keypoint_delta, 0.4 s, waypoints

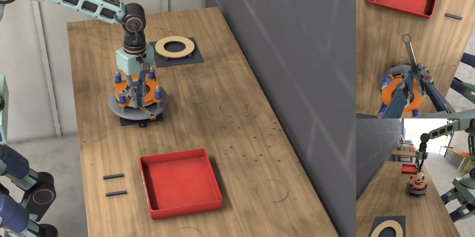R -133 1088 1439, -1 100 1, -78 -1 -63, 13. Base. Camera 1231, 0 63 78, 100 1 0

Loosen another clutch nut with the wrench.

R519477492489499492509499508 B500500500
